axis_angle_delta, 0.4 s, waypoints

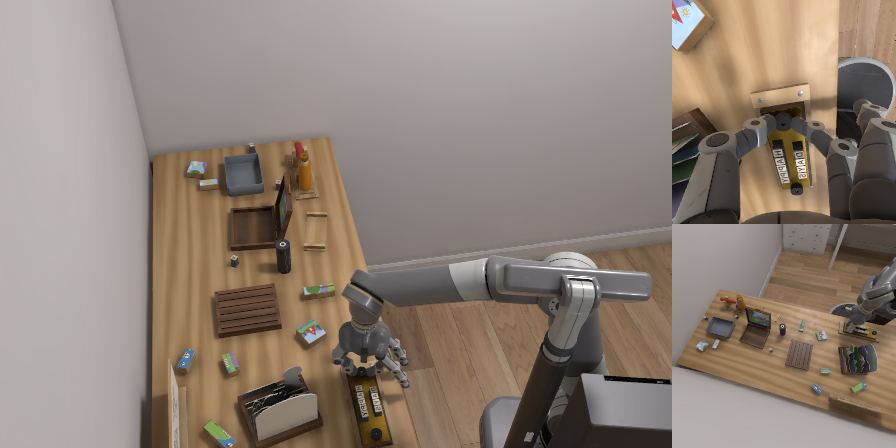R 169 470 50, 0 0 -100, 3 -100 0, 18, tips 0 -23 176, 30 99 175, 0 19 178, -30 99 175. Base. Camera -744 479 1433, 71 4 -71, 7 -100 1

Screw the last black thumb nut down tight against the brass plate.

position: 0.1 -0.1 0.1; rotation: 0.00 -0.03 -1.00 16.8; gripper: 0.4; thumb: 0.0 1.9 -0.7; index: 0.0 -0.3 0.2; middle: 0.0 -2.7 -1.2; ring: 0.0 -0.2 0.1
base: 0.0 0.0 0.0
